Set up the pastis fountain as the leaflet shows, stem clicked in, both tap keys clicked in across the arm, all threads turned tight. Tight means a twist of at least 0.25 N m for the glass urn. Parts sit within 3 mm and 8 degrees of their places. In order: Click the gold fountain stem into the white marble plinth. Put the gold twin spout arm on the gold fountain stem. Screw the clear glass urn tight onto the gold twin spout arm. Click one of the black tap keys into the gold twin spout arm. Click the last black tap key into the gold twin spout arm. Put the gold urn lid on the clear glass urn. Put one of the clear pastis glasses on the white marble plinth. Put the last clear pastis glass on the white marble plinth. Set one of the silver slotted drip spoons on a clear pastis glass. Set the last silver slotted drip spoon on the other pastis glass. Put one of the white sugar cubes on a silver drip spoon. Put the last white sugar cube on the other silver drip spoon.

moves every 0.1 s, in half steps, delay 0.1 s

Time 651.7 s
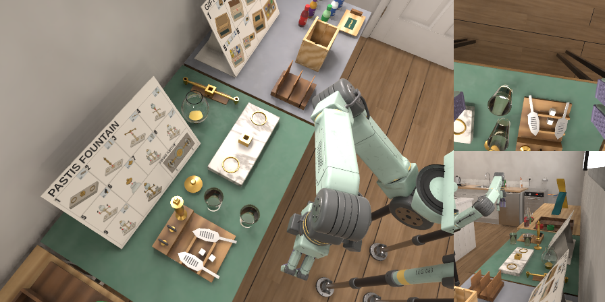C564 R547671278500600500467500406120e573649356

hold
R500494500
R500480500e500482500
R500466500e500464500
R500460500e500456502
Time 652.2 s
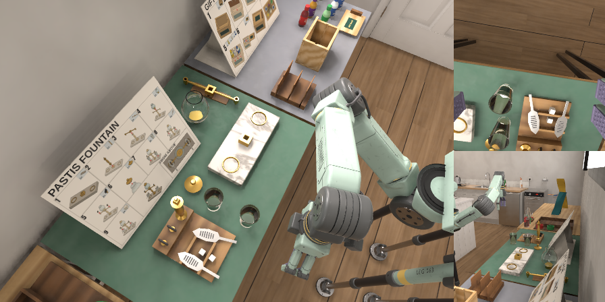C564 R547667278500600500467500406120e573645356

R500468500e500466502
R500482500
hold
hold
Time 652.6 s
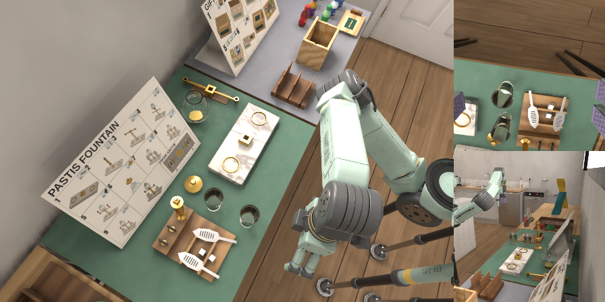C564 R547663278500600500467500406120e573641356

hold
hold
R478502508500502500460
R452504517500502498460
R425508528500504498460
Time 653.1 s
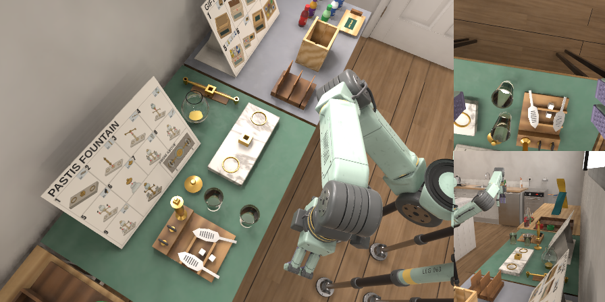C564 R544663280500600500466500406117e572642356

R410512534500506498460
R401514536500506498460
R399514536500506500460
R399514536502508500460
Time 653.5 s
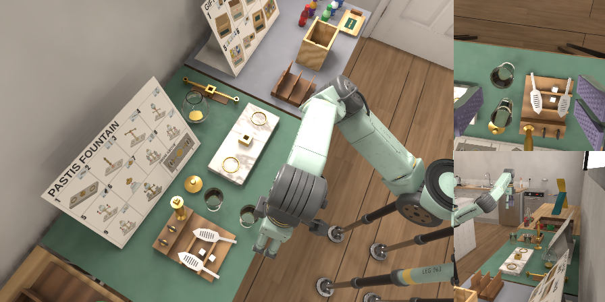C564 R526666286503600500463501407083e568645353

R399514538502510502463
R397514539502510502500
R397516539502508502500
R399518540501508504500
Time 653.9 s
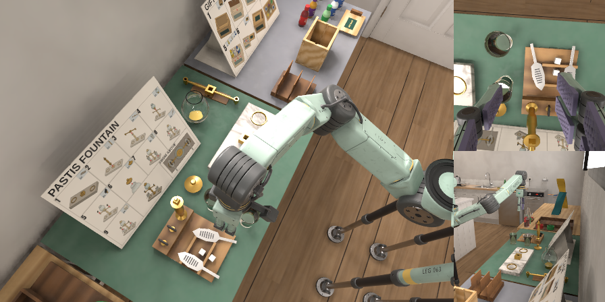C564 R505669294503600500456501410047e563647346

R401520540501506504500
R402522542501504504500
R411524540501504506500
R428520535
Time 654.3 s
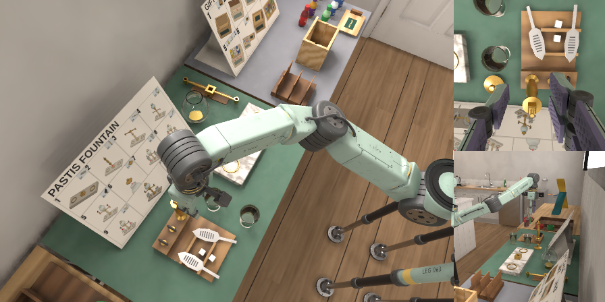C564 R485673303503600500453501412042e558649335

R446516526
R469508512
hold
hold
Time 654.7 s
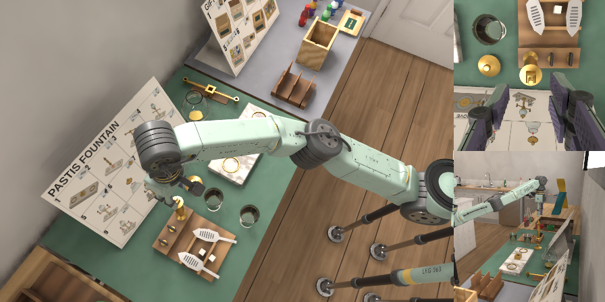C564 R475676307501600500452500412042e555650328

hold
R500524500500500502500
R500548500
R500562502
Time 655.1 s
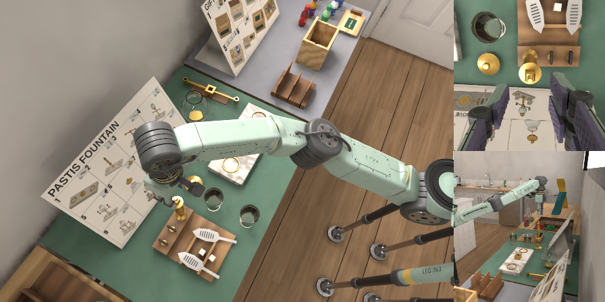C564 R475679307500600500452500412042e556652333

R498560500
R498548498
R500532500
R502516500
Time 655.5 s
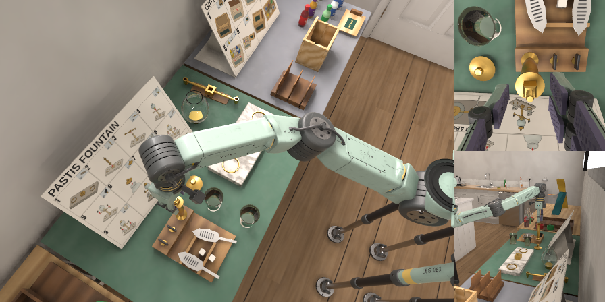C564 R475690307500600500452500412042e556657338

R500506500
hold
R500500500500500500460
R500500500500500500460
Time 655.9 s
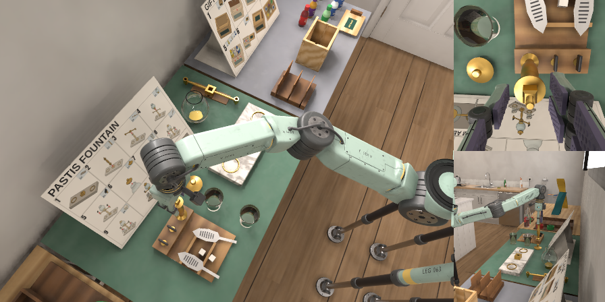C564 R475691307500600500452500412042e556658338

R500500500500500500460
hold
hold
hold
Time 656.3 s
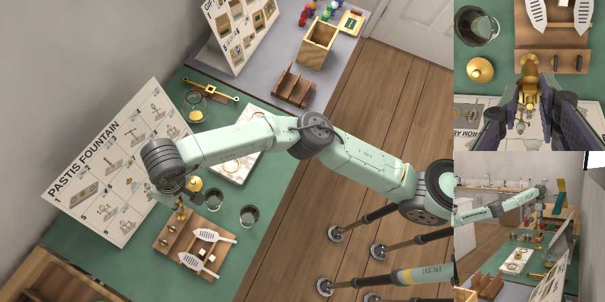C564 R475691307500600500452500412014e556658338

hold
hold
hold
hold
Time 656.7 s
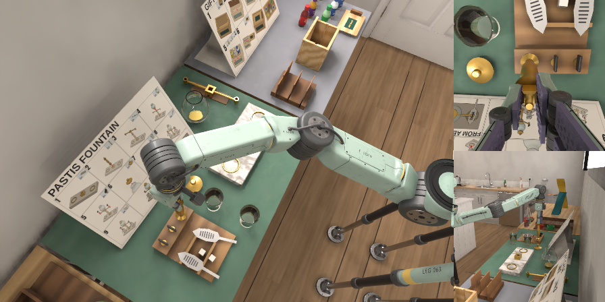C564 R475691307500600500452500412014e556658338

R500498500
R500488500
R500476500
R502464500
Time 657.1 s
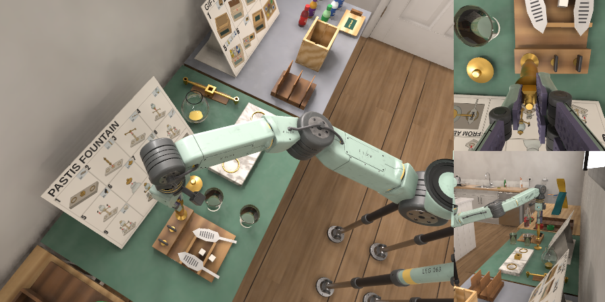C564 R475690307500600500452500412013e556657337

R502460500
R500460500
R500464500
R500478498
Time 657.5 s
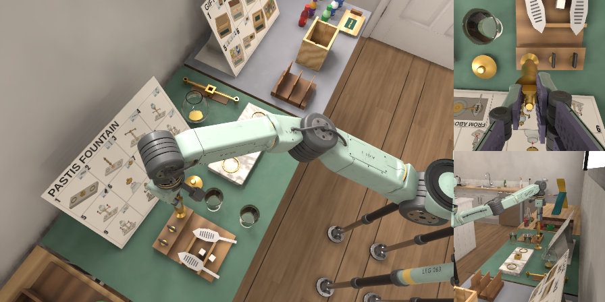C564 R475683307500600500452500412013e556653333

hold
R500498500
hold
R502496502500502500500
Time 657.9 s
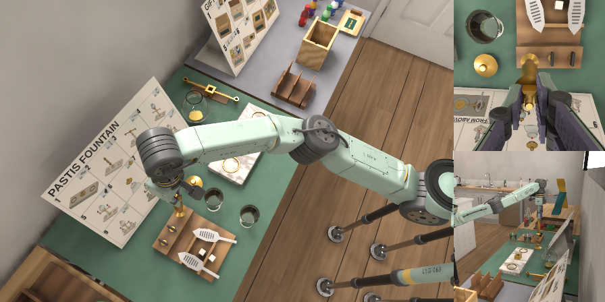C564 R475681307500600500452500412013e556652333

R507496516500510500500
R516494532500518500500
R525490550500528502500
R531488561500536500500
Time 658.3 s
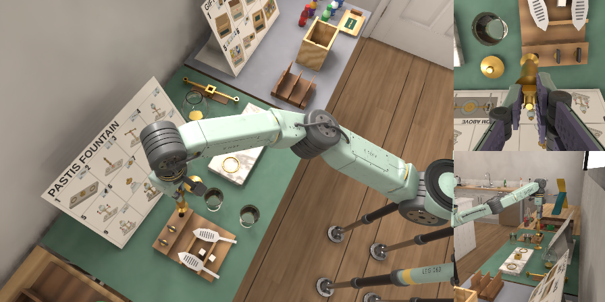C564 R478680313499600500442500419013e558652340

R533488563500538500500
R534488566500540500500
R537488564500540500500
R538488566498540498500
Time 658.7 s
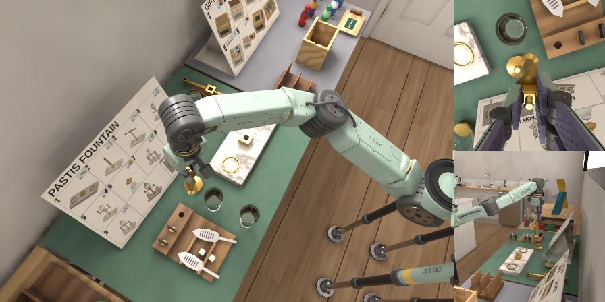C564 R485678327499600501421499439013e565651353

R539488562498538498500
R541490561500538500500
R543490561502538500500
R544492559500538500500
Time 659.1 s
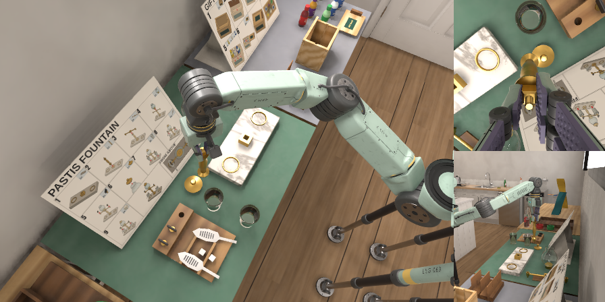C564 R494676340499600501407499463013e574650364

R546492558498540500500
R548494558500540500500
R550494556500540498500
R551496555500540498500
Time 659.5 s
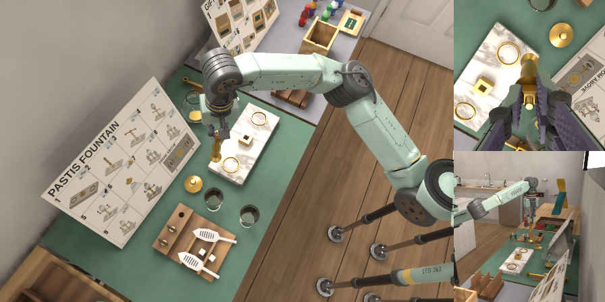C564 R504675352499600501400499491013e584649374

R551496553498538500500
R551498551498538500500
R552500547500538500500
R552504547500540498500
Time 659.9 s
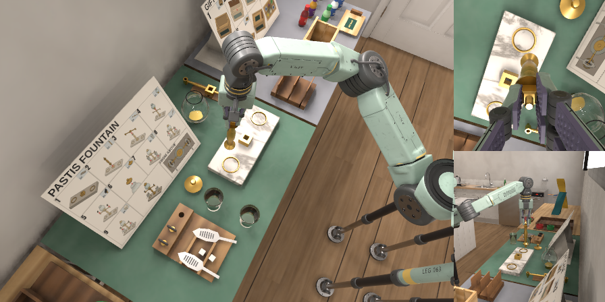C564 R514675362499600501402499519013e596649381

R552506547498540500500
R548510546498538500500
R539510540500530500500
R527508528500522498500
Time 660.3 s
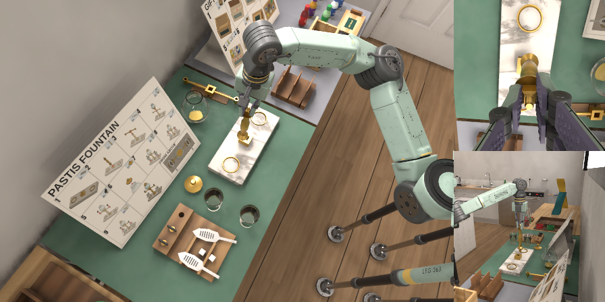C564 R524678372499600500410499544013e607650387

R516502513
R506500503
R500498500500500500500
R500498500
hold
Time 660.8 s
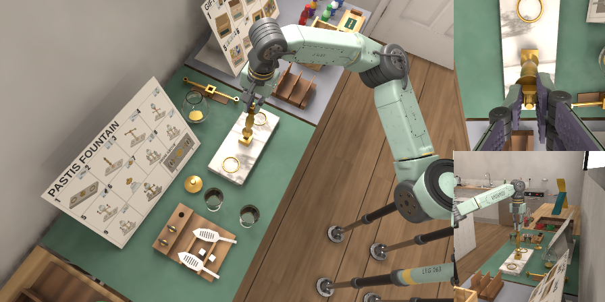C564 R526678373500600500413500549013e609650388

R500504498
R500510498
R500518500
R500520500
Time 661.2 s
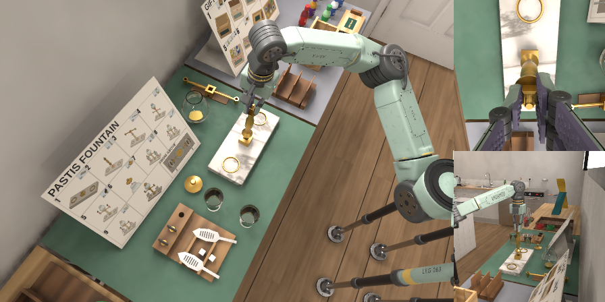C564 R526680373500600500413500548013e609651388

R500520500
R500516500
R500510500
hold
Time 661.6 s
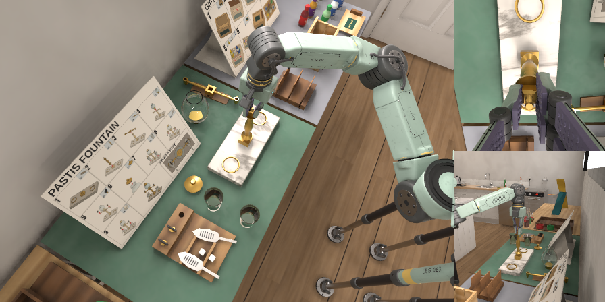C564 R526684373500600500413500548013e610653389

hold
hold
R500506500
R500512500
R500518500
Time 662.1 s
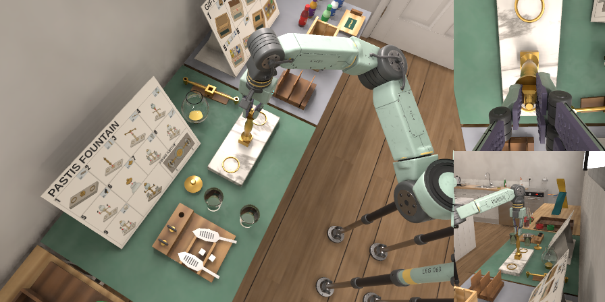C564 R526686373500600500413500548013e610654390

R500518500
R500520500
R498526500e506502503
R498526502e506502503
